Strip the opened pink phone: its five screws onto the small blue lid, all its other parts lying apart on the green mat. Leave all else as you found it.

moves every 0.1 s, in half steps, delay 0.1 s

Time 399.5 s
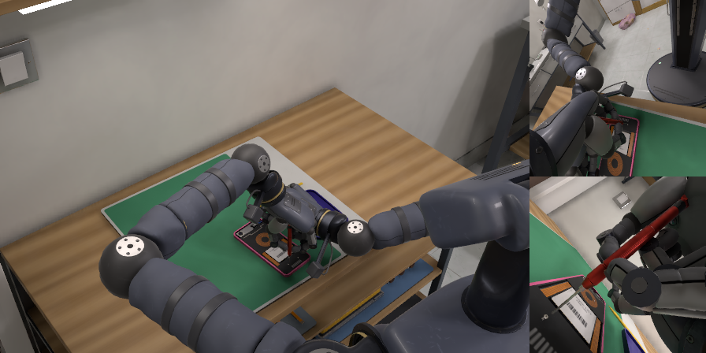C541 R507736496449564558435428522000t535565602i521542564m505540564r490538559l478538555e625707478 L518731464488599500401489509000t518463606i518443608m506455563r490457556l478458551e455676405

hold
L500500500
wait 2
L500500500502506504500
L500500500501512508500
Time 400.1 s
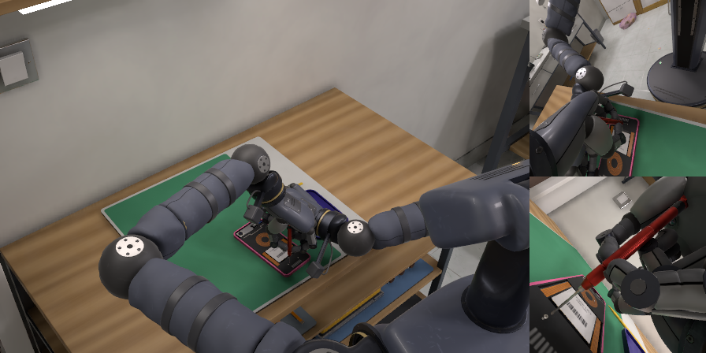C541 R507736496449564558435428522000t535565602i521542564m505540564r490538559l478538555e625707478 L518731464487599501401487510000t518463606i518443608m506455563r490457556l478458551e455676406

L503498500499512507500
L503498500500508503500
L500500500
L498502499500498500500
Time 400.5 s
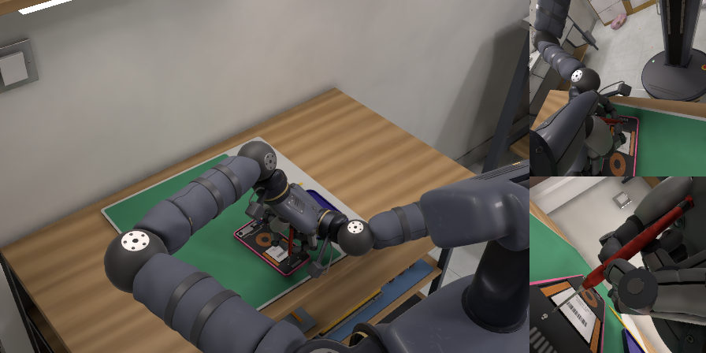C541 R507736496449564558435428522000t535565602i521542564m505540564r490538559l478538555e625707478 L518731464484599502403484516000t518463606i518443608m506455563r490457556l478458551e456675407

L500502500500494500500
L500502500500492500500
L500500500500494500500
L500500500500494500500
